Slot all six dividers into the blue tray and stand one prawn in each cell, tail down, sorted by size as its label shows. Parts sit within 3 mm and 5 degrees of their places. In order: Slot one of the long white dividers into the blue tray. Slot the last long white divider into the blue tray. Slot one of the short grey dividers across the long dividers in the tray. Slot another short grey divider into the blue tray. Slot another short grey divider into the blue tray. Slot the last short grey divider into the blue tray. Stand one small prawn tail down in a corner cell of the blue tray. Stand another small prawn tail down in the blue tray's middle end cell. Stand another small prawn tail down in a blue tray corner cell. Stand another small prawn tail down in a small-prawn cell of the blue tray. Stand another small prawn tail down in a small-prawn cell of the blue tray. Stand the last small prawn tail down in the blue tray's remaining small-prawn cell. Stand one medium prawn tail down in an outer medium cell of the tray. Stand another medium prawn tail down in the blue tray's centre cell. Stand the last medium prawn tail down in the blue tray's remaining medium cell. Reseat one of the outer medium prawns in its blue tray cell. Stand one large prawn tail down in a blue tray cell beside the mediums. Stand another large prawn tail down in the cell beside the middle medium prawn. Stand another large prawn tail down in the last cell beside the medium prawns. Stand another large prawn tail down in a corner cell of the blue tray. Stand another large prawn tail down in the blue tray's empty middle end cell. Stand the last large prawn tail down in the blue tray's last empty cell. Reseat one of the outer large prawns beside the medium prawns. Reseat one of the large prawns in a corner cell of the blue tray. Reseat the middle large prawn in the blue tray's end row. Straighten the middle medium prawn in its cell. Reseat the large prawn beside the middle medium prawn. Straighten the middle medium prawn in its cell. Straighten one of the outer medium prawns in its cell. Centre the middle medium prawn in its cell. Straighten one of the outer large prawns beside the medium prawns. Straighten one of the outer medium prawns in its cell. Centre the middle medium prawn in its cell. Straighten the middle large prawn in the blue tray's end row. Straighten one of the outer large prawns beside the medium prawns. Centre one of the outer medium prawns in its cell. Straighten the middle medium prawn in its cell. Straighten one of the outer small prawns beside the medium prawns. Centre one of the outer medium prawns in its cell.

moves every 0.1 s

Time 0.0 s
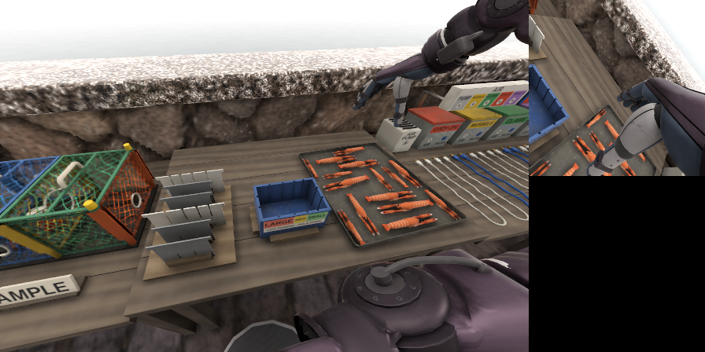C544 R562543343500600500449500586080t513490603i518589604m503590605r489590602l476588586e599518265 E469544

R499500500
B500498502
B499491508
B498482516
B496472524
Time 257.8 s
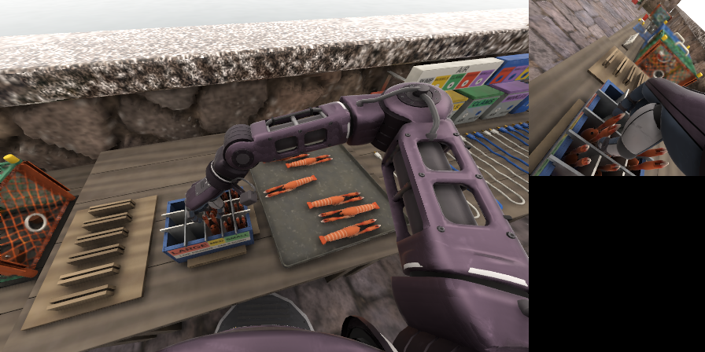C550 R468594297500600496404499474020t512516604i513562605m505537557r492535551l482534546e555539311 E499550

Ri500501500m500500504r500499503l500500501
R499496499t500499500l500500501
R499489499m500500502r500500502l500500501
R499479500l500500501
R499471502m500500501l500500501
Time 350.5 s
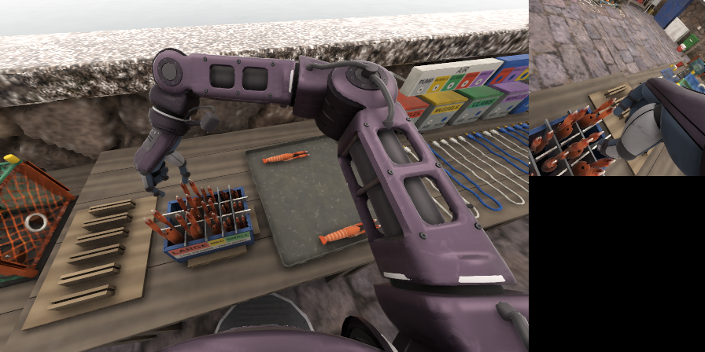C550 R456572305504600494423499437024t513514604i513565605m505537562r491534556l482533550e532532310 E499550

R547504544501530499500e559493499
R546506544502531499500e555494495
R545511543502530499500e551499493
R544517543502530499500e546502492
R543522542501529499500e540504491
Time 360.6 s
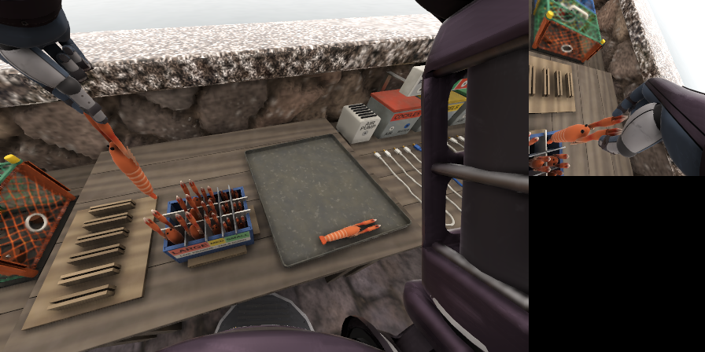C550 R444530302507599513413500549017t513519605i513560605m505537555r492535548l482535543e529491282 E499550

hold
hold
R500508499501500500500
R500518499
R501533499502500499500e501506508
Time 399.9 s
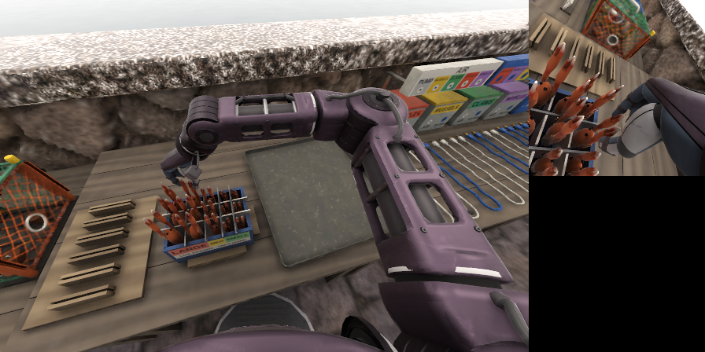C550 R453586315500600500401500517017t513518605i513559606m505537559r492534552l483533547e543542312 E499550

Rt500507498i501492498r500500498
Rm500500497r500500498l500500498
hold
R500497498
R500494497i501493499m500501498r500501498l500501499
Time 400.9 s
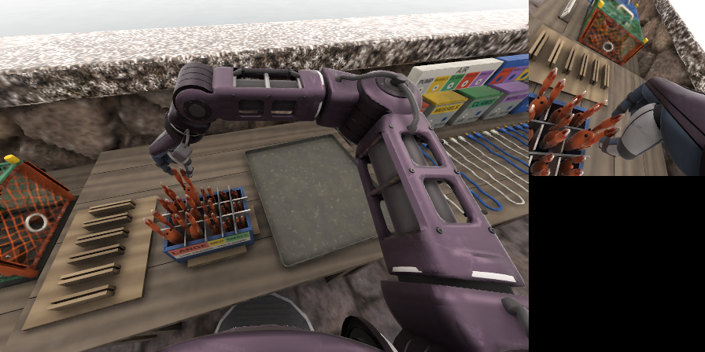C550 R453572314500600500401500517018t512517604i513558606m506538554r492535548l482534544e543535311 E499550

R499460498
R499465499
R499474499
R500484498
hold
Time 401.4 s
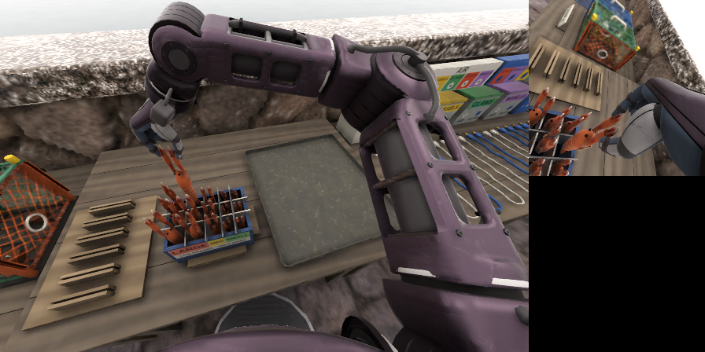C550 R453559314500600500401500517018t512518604i513558606m506538554r491535548l482535544e541528310 E499550

R500498499
hold
hold
R499506499e501500500
R499514500e502504501
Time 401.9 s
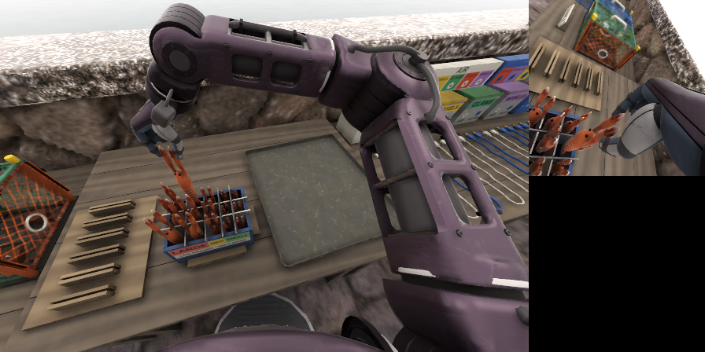C550 R453560314500600500401500517018t512518604i513558606m506538554r491535548l482535544e542528309 E499550

R499524501499500501500e504511503
R500533501e505519505
R500539501499500502500e505524506
R500540501499500501500e503526506
R499538501499500501500e504522504
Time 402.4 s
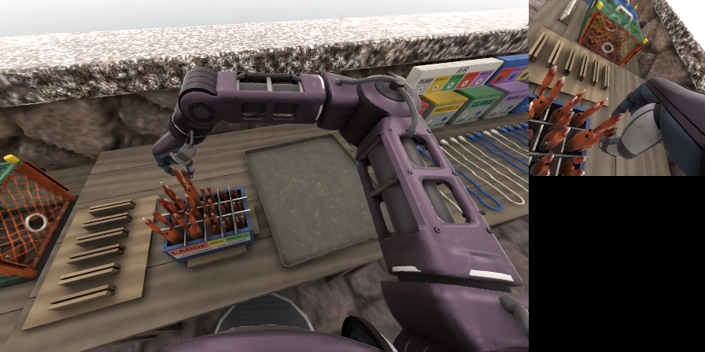C550 R453578315498600498401499517018t512518604i513558606m506538554r491535548l482535544e543537312 E499550

R499533501499500501500
R500523500
R500514499
R499506499500500500500
R499502499
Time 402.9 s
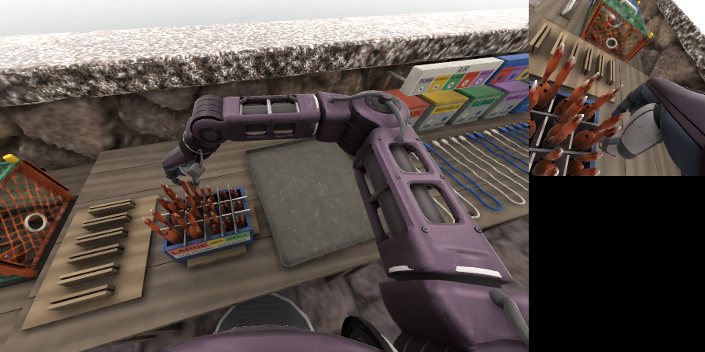C550 R453586315497600497401498517018t512518604i513558606m506538554r491535548l482535544e544543313 E499550

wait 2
R499498499
R499495498
R499495498
R499497498
R500502498
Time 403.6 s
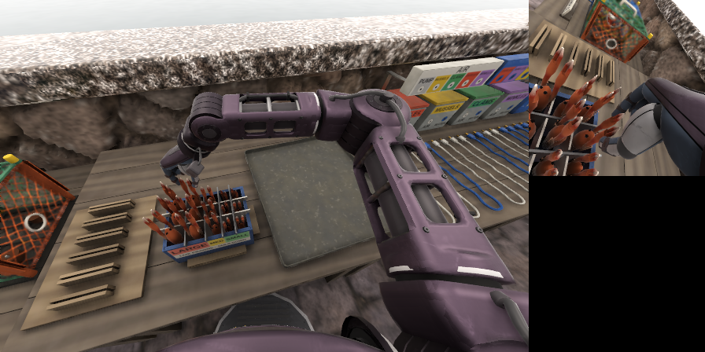C550 R453584315497600497401498517018t512518604i513558606m506538554r491535548l482535544e544542312 E499550

R500505498
hold
R499501499
hold
hold
R499501501
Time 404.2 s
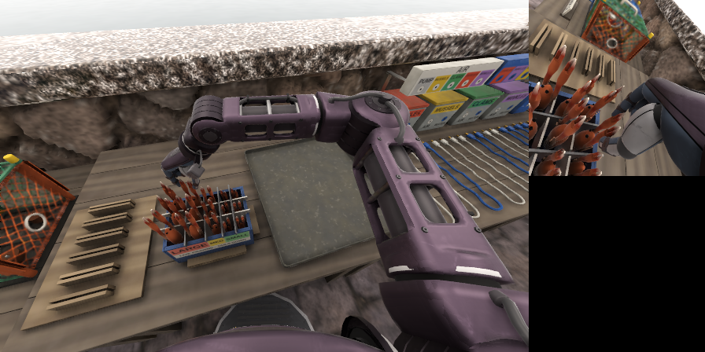C550 R453586315497600497401498517018t512518604i513558606m506538554r491535548l482535544e544543313 E499550

R500501502t501505500i500494499
R500501502t500502500i500498500
Rt500499500i500501500
Rt500497500i501503500
Rt500495500i500505500
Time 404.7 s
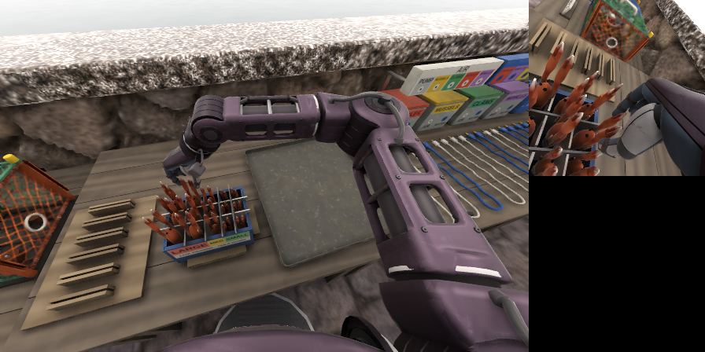C550 R453586315498600497401498517021t512515604i513561606m506538554r491535548l482535544e544543313 E499550

Rt500494500i500508500m500499504r500499503l500500502
Rt500498500i500505500m500499506l500500503
Rm500499506
R499498499m500500504r500500502l501498503
R499491499l501498503
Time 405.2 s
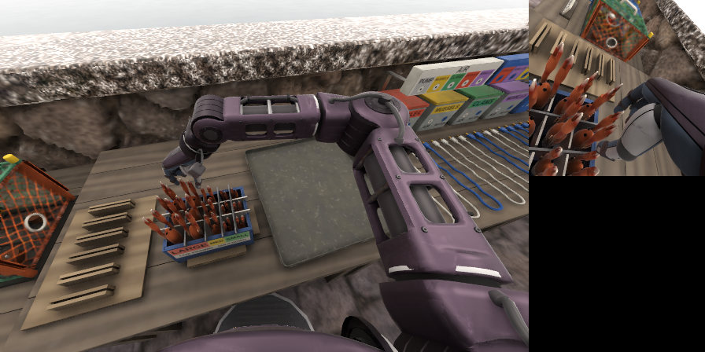C550 R453586315497600497401498517027t512512604i513567606m506536561r491534552l482533548e544543313 E499550

R499483499m500500502r500500502
R500473500
R500468502r500500502l500500501
R500470504l500500501
R500477506r500500502
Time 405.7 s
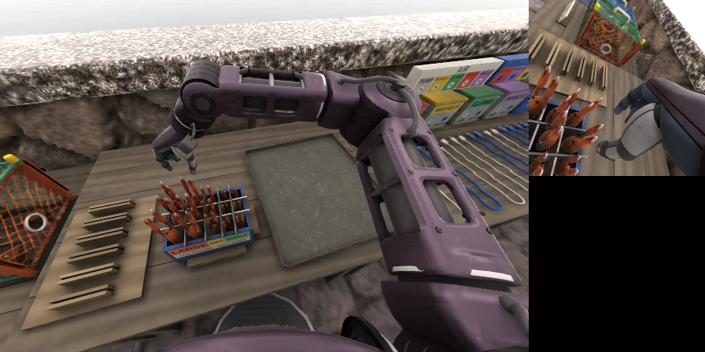C550 R453573317497600497401498517026t512512604i513567606m506536563r492534554l482533550e544537312 E499550

R500487504
hold
hold
hold
hold
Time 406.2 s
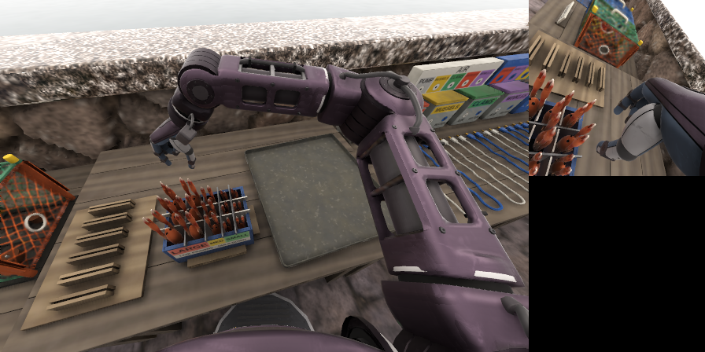C550 R453570318497600497401498517026t512512604i513567606m506536563r492534555l482533550e544536311 E499550

hold
R498500496500496500500
R496501493499491499500
R493502487498482499500
R490502481498474498500e483511502
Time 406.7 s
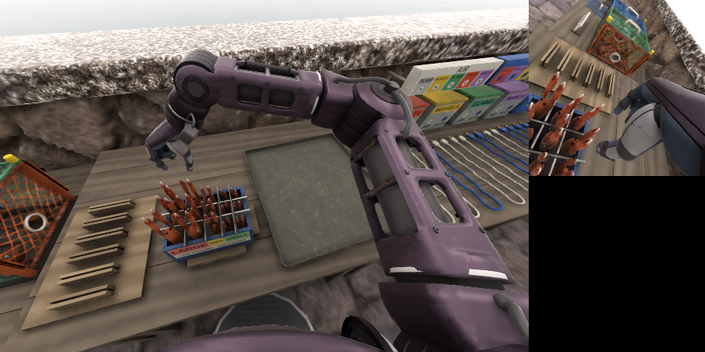C550 R452571315499600495400499500026t512512604i513567606m506536563r492534555l482533550e541538312 E499550

R488502477497469498500e477510501
R488502475497467498500e473504499
R487503474497465498500e470497496
R487503474497465498500e465491494
R487503474497465497500e462489491
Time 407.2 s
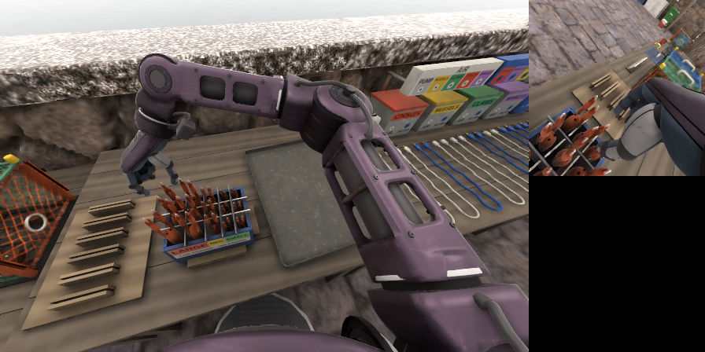C550 R446573302507599491416501446026t512512604i513567606m506536563r492534555l482533550e528539311 E499550

R488504475497466498500e462486488
R488507476498467498500e460490486
R489509477498470498500e461484482
R491508482498477499500e468478481
R495505489499485499500e478478483
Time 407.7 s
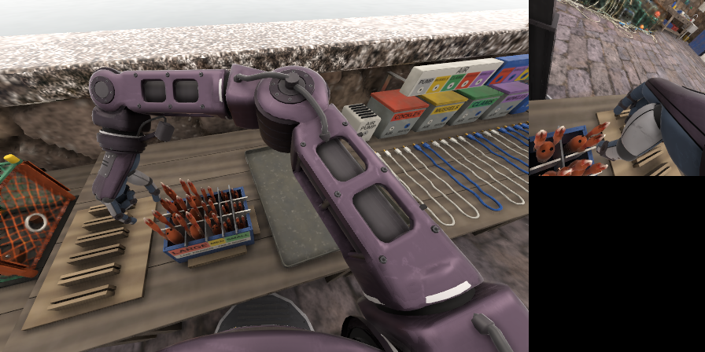C550 R442576292514599493451500413026t512512604i513567606m506536563r492534555l482533550e510532304 E499550

R498502495500493500500e489487490
hold
hold
R500499499500500500500
R500499499
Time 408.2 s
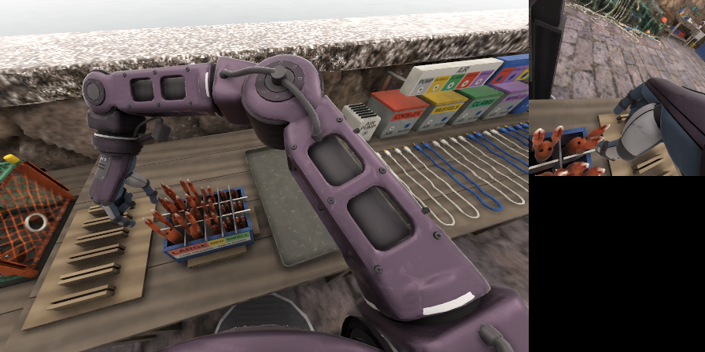C550 R441576292514599493455500411026t512512604i513567606m506536563r492534555l482533550e506528301 E499550

R501503499
R502509499500502500500
R503514500e507511507
R502518500500502500500e506517508
R501519500e503519507
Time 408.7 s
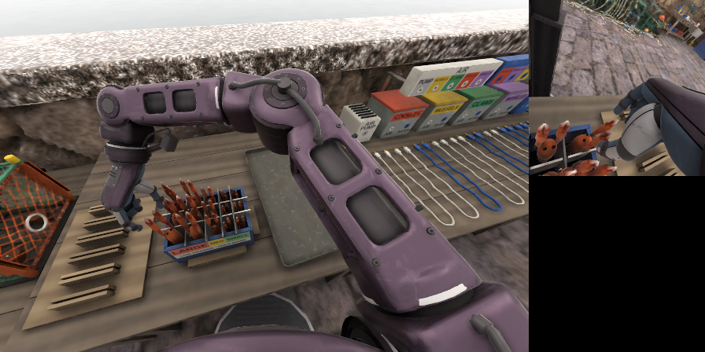C550 R442583292514599493453500412026t512512604i513567606m506536563r492534555l482533550e508532303 E499550

R500517499e502517505
R499511499
R499506499
R500502499
hold
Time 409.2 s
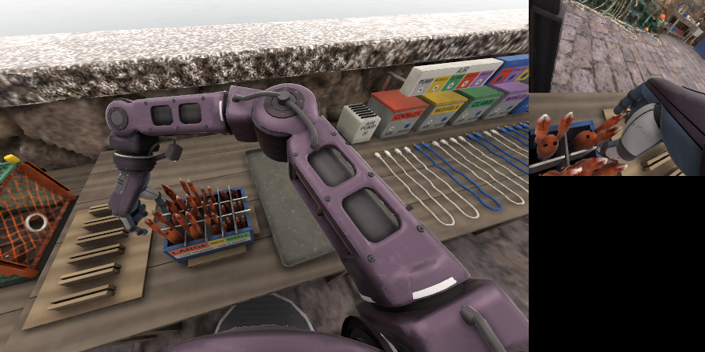C550 R442587292514599493453500412026t512512604i513567606m506536563r492534555l482533550e508537305 E499550

Rt500505500i499495499
hold
Rt500505500i500494500
Rt500504500i500496500
Rt500504500i500495500
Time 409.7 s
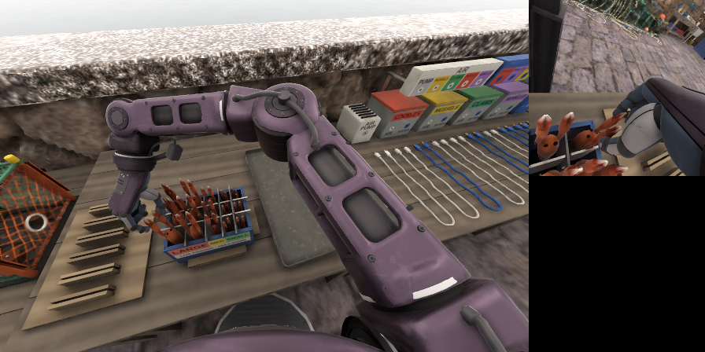C550 R442587292514599493453500412018t512518605i512561605m506536563r492534555l482533550e509537305 E499550

Rt500501500i500498500
Rt501505499i501494499m500500499r500500499l500500499
Rt500507498i501492498m500500497r500500497l501500498
Rt500509498i501491498
Rm500500497r500500498l501500498
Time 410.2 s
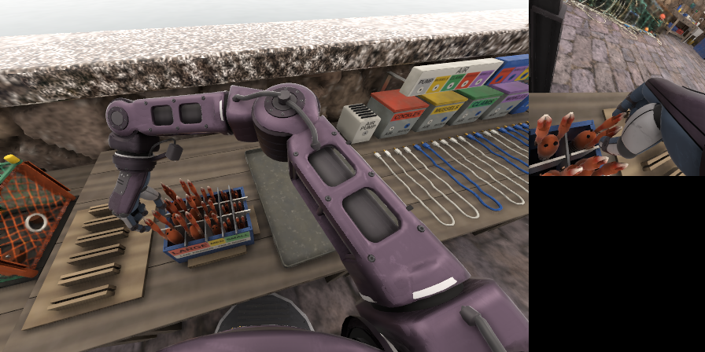C550 R442587292514599493453500412017t512518604i513559605m506536560r492534553l483533548e509537305 E499550

Rt501508499m500500497r500500498l500500498
Rr500500498l500500498
Rm500500497r500500498l500500498
R500499499500500501500
R503497498502500503500m500500498r500501498l500501499
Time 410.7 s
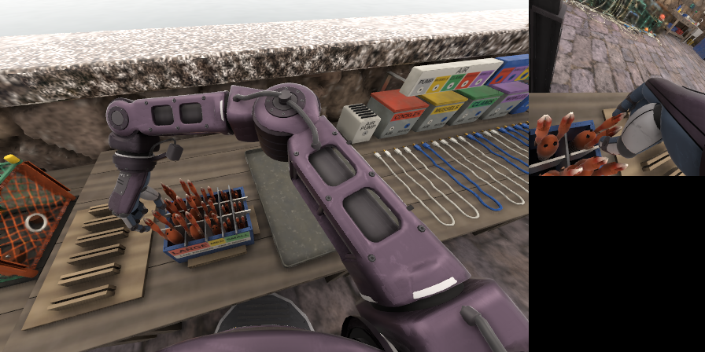C550 R442587292513599493453500412017t513518604i513559605m506536556r492534550l482533545e509537305 E499550

R508494497503500506500e519499508
R512490496504500509500e527497510
R513485495505500510500m500501499r500501499l500501499e529494509
R510473496504500507500e521487504
R505461497e511480498
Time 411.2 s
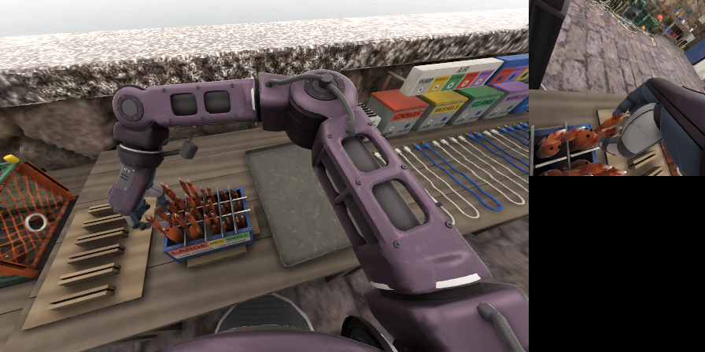C550 R446578290501600500453500412017t513518605i512559605m506537554r492535548l482535544e520534308 E499550

R501453499500500501500e502471492
R499452499e499471490
R499459499e498478491
R500471498
R500484499
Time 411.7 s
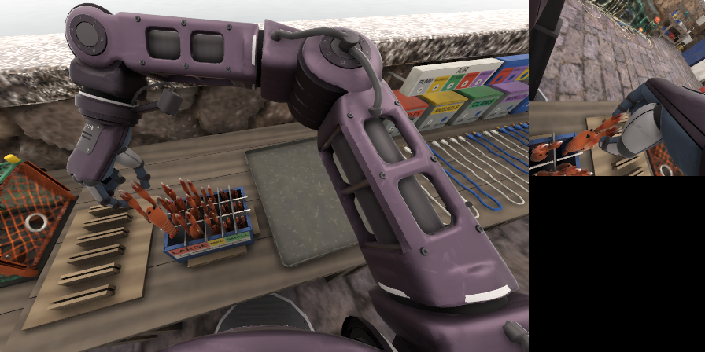C550 R447559290500600500453500412017t513518605i512559605m506537554r492535548l482535544e520523305 E499550

hold
hold
hold
hold
hold
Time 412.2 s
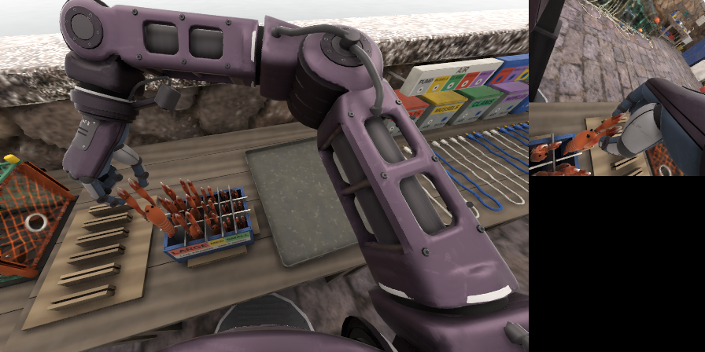C550 R447559290500600500453500412017t513518605i512559605m506537554r492535548l482535544e520522304 E499550

R500500499
hold
hold
R500506500
R500514500
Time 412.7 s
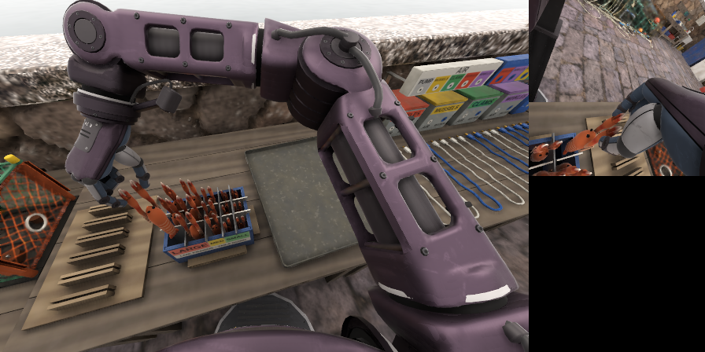C550 R447560291500600500453500412017t513518605i512559605m506537554r492535548l482535544e520523304 E499550

R500525500
R499533500499500499500e500514505
R499539499
R499540499499500499500
R499538499
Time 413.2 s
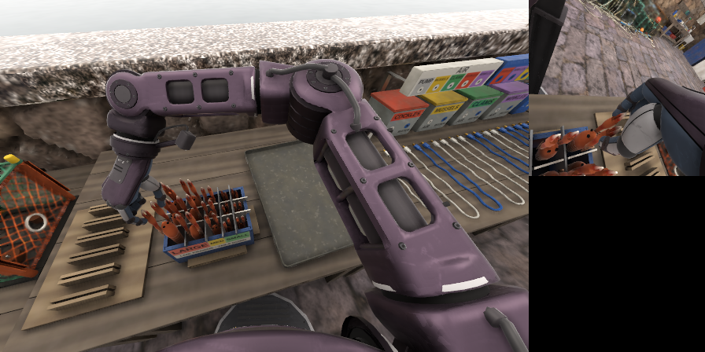C550 R446578291502600498453499412017t513518605i512559605m506537554r492535548l482535544e520531307 E499550

R499533500499500499500e498527506
R500524500e499524505
R500514499500500500500e500514503
R500506499e501504501
hold
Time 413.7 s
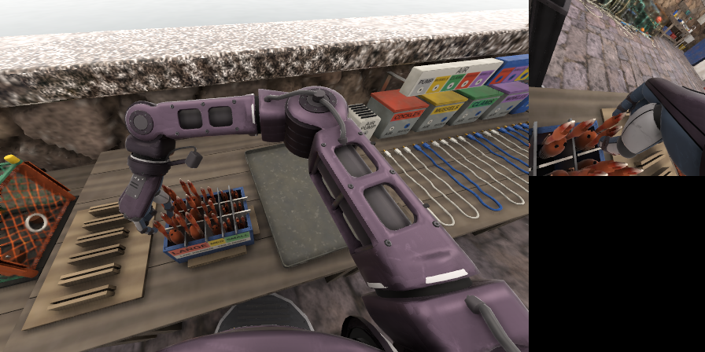C550 R446587291502600497453499412017t513518605i512559605m506537554r492535548l482535544e519540309 E499550

hold
R500498499t499508498
R500495499
hold
hold
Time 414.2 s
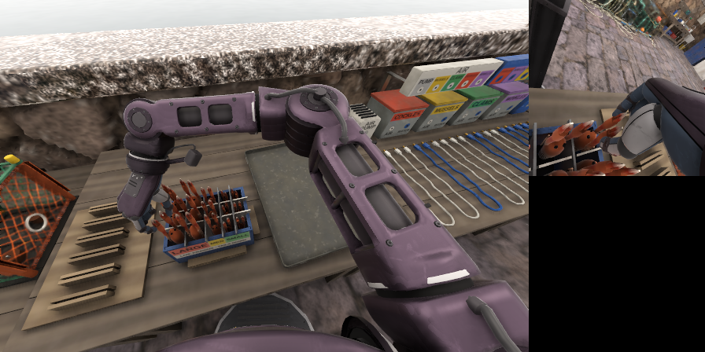C550 R446585291502600497453499412017t511518604i512559605m506537554r492535548l482535544e520539309 E499550

R500502499
R500505499
Rt502508499
hold
R500501499
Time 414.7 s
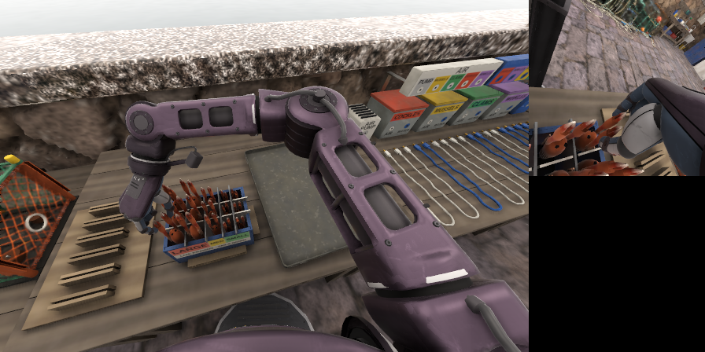C550 R446587291502600498453499412017t512518604i512559605m506537554r492535548l482535544e520540309 E499550

R500501499
hold
R500499499
R500496499
R500495499
hold
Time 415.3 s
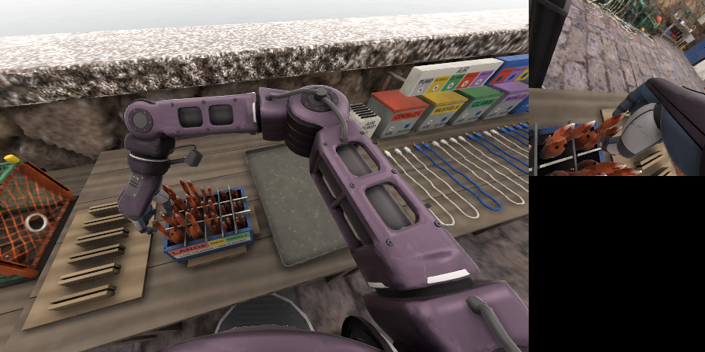C550 R447585290502600497453499412017t513518604i512559605m506537554r492535548l482535544e520539309 E499550

R500500499
R500504499
R500505499
R500503499
hold
hold
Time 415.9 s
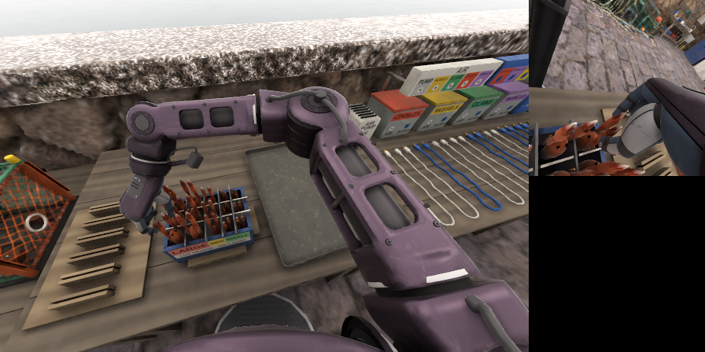C550 R447587290502600498453499412017t513518604i512559605m506537554r492535548l482535544e520540310 E499550

R495501501
R492501503t500506499i501494499
R492501503t500502500i500498500
Rt500499500i500501500
Rt500497500i500503500
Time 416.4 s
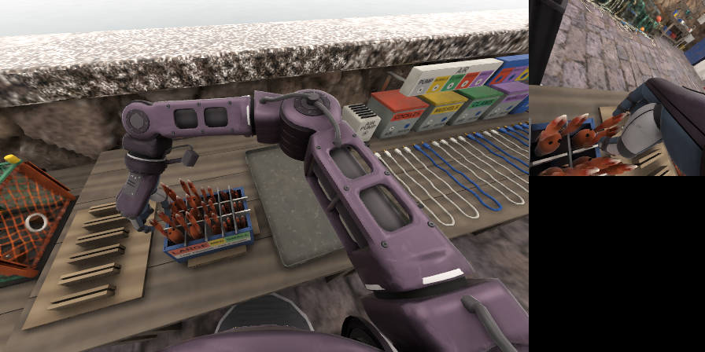C550 R444587292502600497453499412019t513517605i512561605m506537554r492535548l482535544e518541309 E499550

Rt500495500i500505500
R500500499t500495500i500506500m500499504r500499502l500499502
Ri500504500m500499506r500498503l500498503
Rm500499506r500499505l500499502
R500498499m500500504l501499502
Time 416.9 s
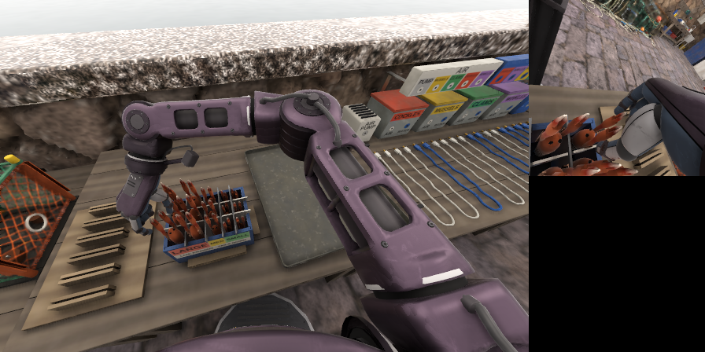C550 R444587292502600497453499412027t513512605i512566605m506536560r492534553l482533547e518541309 E499550

R500492499r500501503l501499502
R500483499r500500502e499488498
R498473500m500500501l500500501e498483496
R497468501l500500501e496482495
R495470501e493485494
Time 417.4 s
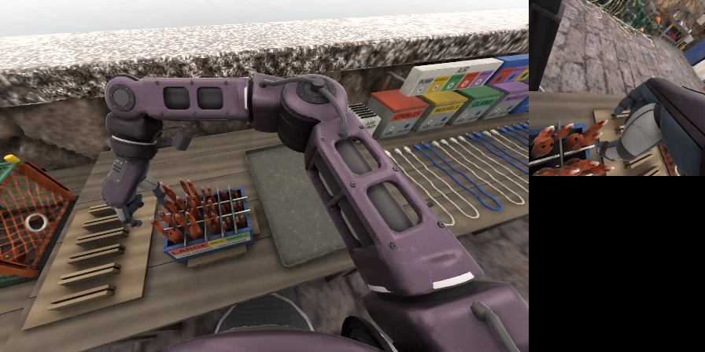C550 R444576292502600498453499412027t513512605i512566605m506536562r492534555l482532549e517535308 E499550

R494477502
R495488501l500501501
R497495500
hold
hold
hold
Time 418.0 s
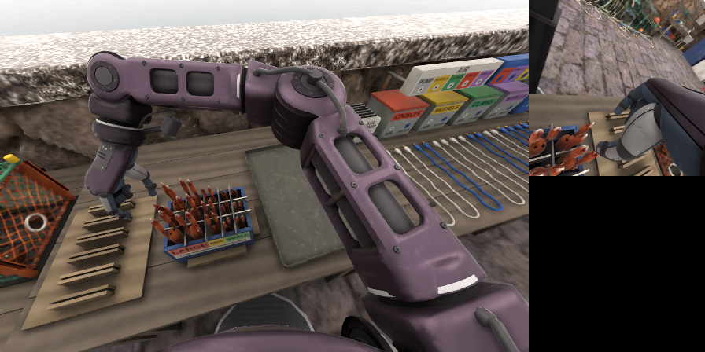C550 R442571293502600497453499412027t513512605i512566605m506536562r492534555l482533550e515532306 E499550

R503505498501504500500
R506510497501508501500
R509516496502512501500
R510520496502513501500
R507522497501509501500e516511507
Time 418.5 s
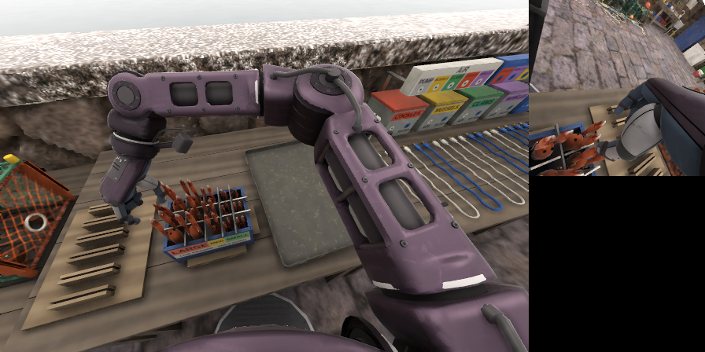C550 R445577292501600500441500419027t513512605i512566605m506536562r492534555l482533550e522533308 E499550

R502522498e507517506
R499520499500501500500e501516504
R499516499
R500509498
R500503499
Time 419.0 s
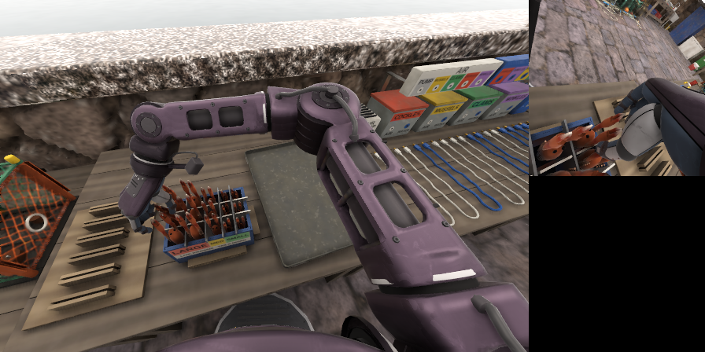C550 R446586291501600500438500421027t513512605i512566605m506536562r492534555l482533550e524539310 E499550

hold
Rt500505500i500495500
hold
R500500499t500505500i500495500
Rt500504500i500495500
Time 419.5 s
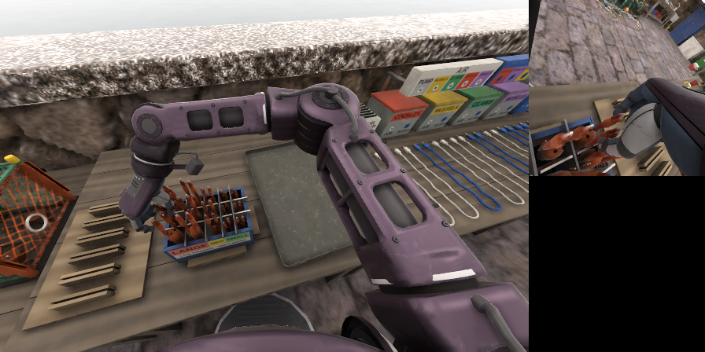C550 R446586291500600500438500421019t513517605i512561605m506536562r492534555l482533550e524539310 E499550

Rt500504500i500495500
Rt500501500i500499500
Rt500505499i501495499m500500499l500500499
Rt500508498i501493498m500500497r500500497l500500498
hold
Rt501508499i501492499m500500497l501500498
Ri501492499m500500497r500500498l501501498
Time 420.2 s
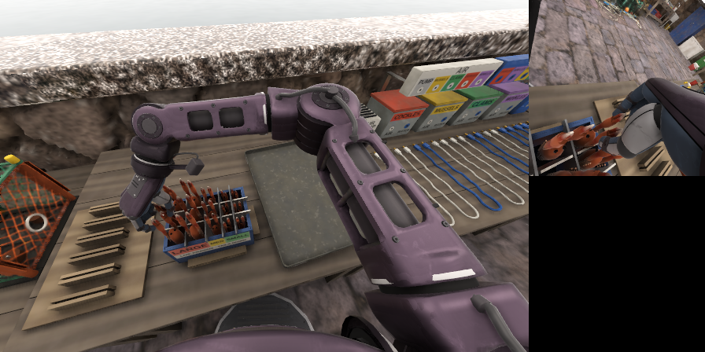C550 R446586291500600500438500421017t513518604i513560605m506536559r492534552l482533548e524539310 E499550

Rr500500498
Rm500500497r500500498l500500498
hold
R500498499r500501498l500500498
R501494498m500501499
R502486497
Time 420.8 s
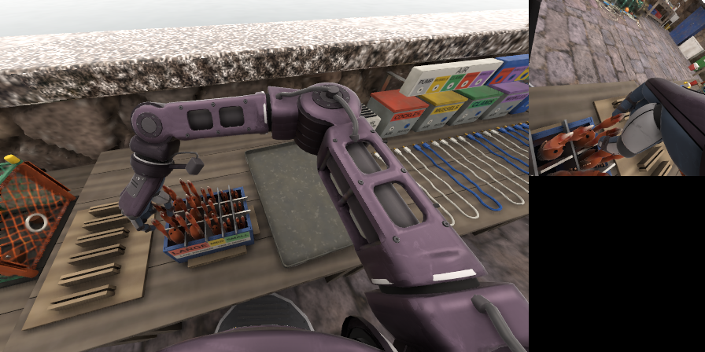C550 R446585291500600500438500421017t513518605i513559605m506537555r492535549l482534544e524539310 E499550

R502477497
R502469497
R501463498e501479495
R500460498e499476493
R499460499e499471490
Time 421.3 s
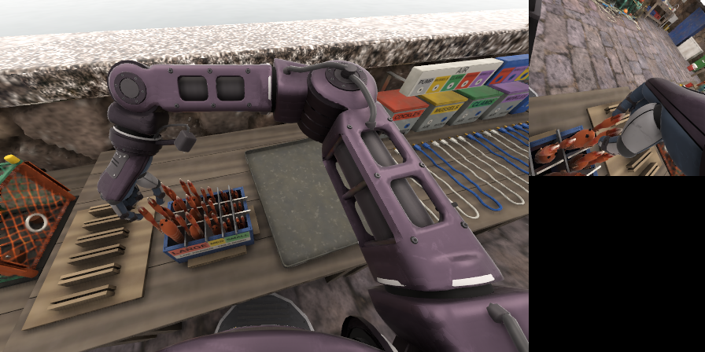C550 R447570290500600500438500421017t513518605i513559605m506537555r492535549l482534544e525530308 E499550

R499465499e499474490
R500474499e499482493
R500485499e499491496
R500493499
hold
